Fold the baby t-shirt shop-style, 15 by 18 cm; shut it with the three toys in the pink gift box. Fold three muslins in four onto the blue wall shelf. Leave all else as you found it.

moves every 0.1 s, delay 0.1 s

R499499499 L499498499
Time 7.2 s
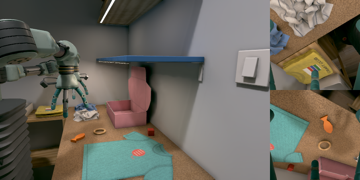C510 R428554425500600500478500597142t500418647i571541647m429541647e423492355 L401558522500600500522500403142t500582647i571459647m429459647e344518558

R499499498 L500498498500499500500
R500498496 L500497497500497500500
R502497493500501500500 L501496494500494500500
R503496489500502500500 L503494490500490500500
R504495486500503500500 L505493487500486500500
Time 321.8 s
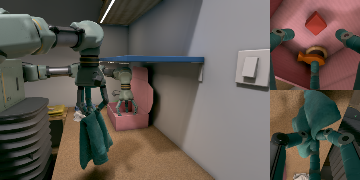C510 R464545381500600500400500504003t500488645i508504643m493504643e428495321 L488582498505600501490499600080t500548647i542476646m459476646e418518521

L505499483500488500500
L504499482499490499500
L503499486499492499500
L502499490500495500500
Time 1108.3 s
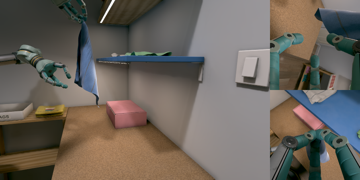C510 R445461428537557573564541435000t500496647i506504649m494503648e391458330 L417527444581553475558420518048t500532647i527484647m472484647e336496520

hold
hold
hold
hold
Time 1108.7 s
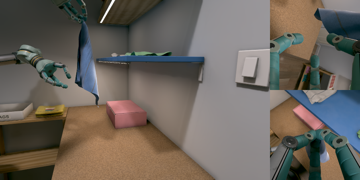C510 R445461428537557573564541435000t500496647i506504649m494503648e391458330 L417527444581553475558420518048t500532647i527484647m472484647e336496520

hold
hold
hold
hold
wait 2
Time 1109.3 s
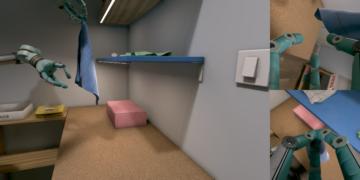C510 R445461428537557573564541435000t500496647i506504649m494503648e391458330 L417527444581553475558420518048t500532647i527484647m472484647e336496520

hold
hold
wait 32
L500495496t500501500i501500500
L502492494i501499500m499500500
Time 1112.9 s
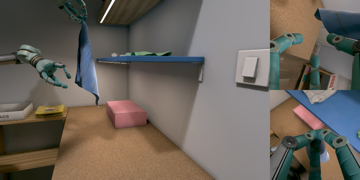C510 R445461428537557573564541435000t500496647i506504649m494503648e391458330 L417527444581553475558420518048t500532647i527484647m472484647e336496520

L504489492
L504489491t500501500i501499500m499499500
L504488491
L503489491t500501500i501500500m499499500
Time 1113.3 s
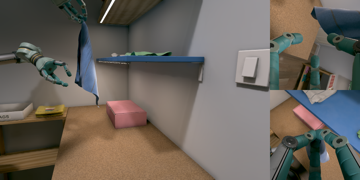C510 R446461428537557573564541435000t500496647i506504649m494503648e391458330 L419524441581553475558420518050t500533647i528483647m472484647e338494518

L504489492
L503490493
L502492495
hold
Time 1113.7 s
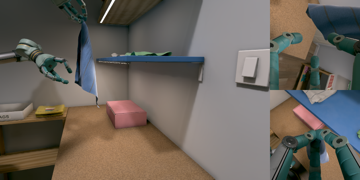C510 R446461428537557573564541435000t500496647i506504649m494503648e391458330 L420521438581553475558420518051t500534647i529483647m471483647e341491516

hold
hold
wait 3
L498499501
hold
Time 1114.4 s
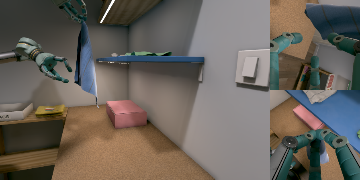C510 R446461428537557573564541435000t500496647i506504649m494503648e391458330 L421520438581553475558420518051t500534647i529483647m471483647e341490515

hold
hold
hold
hold
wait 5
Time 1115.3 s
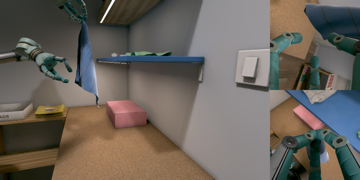C510 R446461428537557573564541435000t500496647i506504649m494503648e391458330 L420520438581553475558420518051t500534647i529483647m471483647e341491515

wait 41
R498499500500502500500
R498499500500503500500
R498498500499505499500
R499498500499507499500
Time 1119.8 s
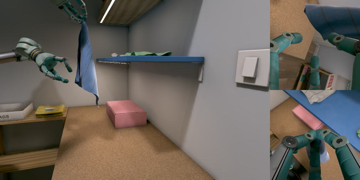C510 R446461428540557572562541433000t500496647i506504649m494503648e390457330 L421520438581553475558420518051t500534647i529483647m471483647e341491515

R499499500500510499500
R499499500500511499500
R498499500500512499500
R498499500500512499500e492487507
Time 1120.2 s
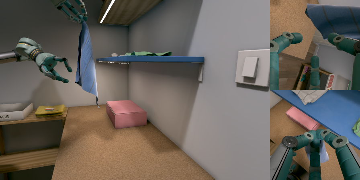C510 R446461428549557566554540426000t500496647i506504649m494503648e388455330 L420520438581553475558420518051t500534647i529483647m471483647e341491515

R498498501500512499500
R499498501500512499500
R499499500500512500500 L499499499
R499499500501511500500
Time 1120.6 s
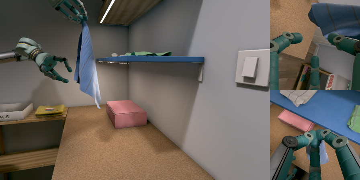C510 R446461428560556556540540417000t500496647i506504649m494503648e384449332 L420520438581553475558420518051t500534647i529483647m471483647e341491515

R499499500501511500500
R499499500501511500500
R499499500500511500500
R499499501500511501500
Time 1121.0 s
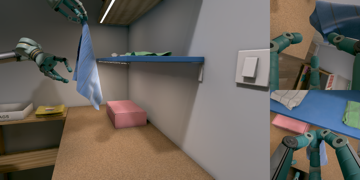C510 R447461428567556549529541413000t500496647i506504649m494503648e382446335 L421520438581553475558420518051t500534647i529483647m471483647e341491515

R499498501500511501500
R499498500500511502500
R500499500500511502500
R500499500500511502500
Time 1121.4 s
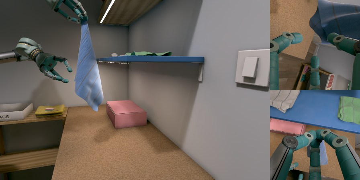C510 R447461428572557539516541410000t500496647i506504649m495504648e379443340 L421520438581553475558420518051t500534647i529483647m471483647e341491515

R499499500500511502500
R499498500500511502500
R499498500500511501500
R500498500500512501500
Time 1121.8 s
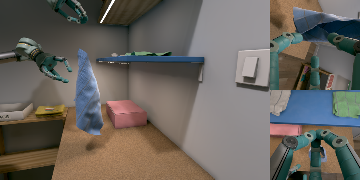C510 R447461428575559528501541409000t500496647i506504649m495504648e376440346 L421520438581553475558420518051t500534647i529483647m471483647e341491515

R500499500499512501500
R499499501500512500500t500499499i498499498m501498498
R499499500500511500500m501499498
R499499500500511499500t500499499i498499498m501499498
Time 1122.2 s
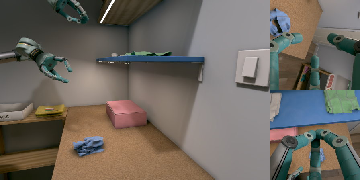C510 R448461428579560516487541410000t500494648i507504649m494504649e373439354 L421520438581553475558420518051t500534647i529483647m471483647e341491515

R500499499499512499500t500503498i494497497m505497497
R500499500499512499500t500505497i493496496m507496496
R500499500500512499500
R500499500500511499500
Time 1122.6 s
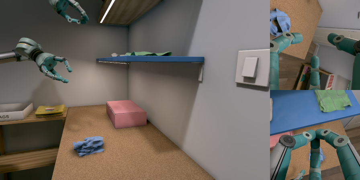C510 R448461428580559503473540412000t500494647i507504648m493504648e371438362 L420520438581553475558420518051t500534647i529483647m471483647e341491515

R500499499500511498500t500504498
R500499499499509498500i493497496
R499499499500507499500
R499499499500504499500
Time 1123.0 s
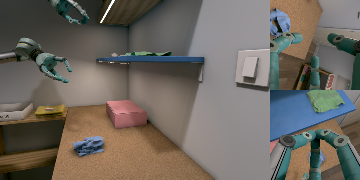C510 R449461428581558492463541417000t500494647i507504648m493504648e368439370 L420520438581553475558420518051t500534647i529483647m471483647e341491515

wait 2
Rm506497497
Rt500503498
R499499497i494497497
hold
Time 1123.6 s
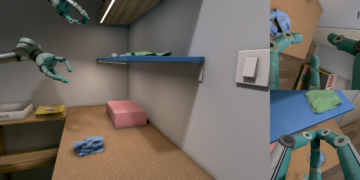C510 R449461428581557490461541418000t500494647i507504648m493505648e368439372 L420520438581553475558420518051t500534647i529483647m471483647e341491515

hold
hold
R499499496501501500500 L499499499502501500500m500501500
R498501494502501501500 L498501499504502500500
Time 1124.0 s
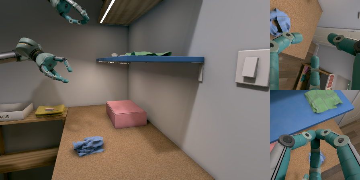C510 R449461428581557490461541418000t500493646i507504648m493504648e368439372 L420520438581553475558420518051t500534647i529483647m471483647e341491515

R498504490504501502500 L496502498507504500500
R497506487506500503500i494498497 L495504497509506501500
R496509484508500504500t500501498i497499497m504499497 L494505497512509501500
R495510482510501505500t500497499i501502498m499501498 L493507497514510501500t500499500i499500500m501500500
